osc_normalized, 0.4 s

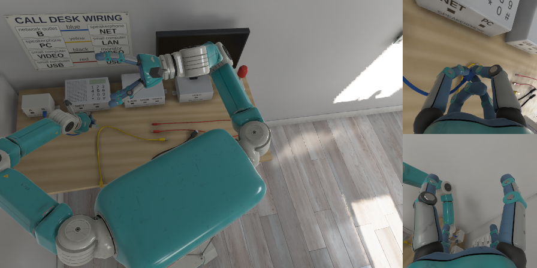R 305 51 630, 27 96 -7, 96 -27 -4, 126, tips 0 -73 123, 72 0 123, 0 72 123, -72 0 123. L 529 112 80, 25 -42 -87, 59 -65 48, 0, tips 0 15 122, 11 0 122, 0 17 79, -12 0 122. Base. Camera -116 159 1196, 30 -35 -89, -54 -83 15

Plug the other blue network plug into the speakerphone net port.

[0.000, 0.000, 0.000, 0.000, 0.000, 0.000, -1.00, 0.000, 0.000, 0.000, 0.000, 0.000, 0.000, 0.000, 0.000, 0.000, 0.000, 0.000, 0.000, 0.101, -0.008, -0.073, -0.050, -0.012, 0.454, 1.00, 0.000, 0.000, 0.000, 0.000, 0.000, 0.000, 0.000, 0.000, 0.000, 0.000, 0.000, 0.000, 0.000, 0.000, 0.000]
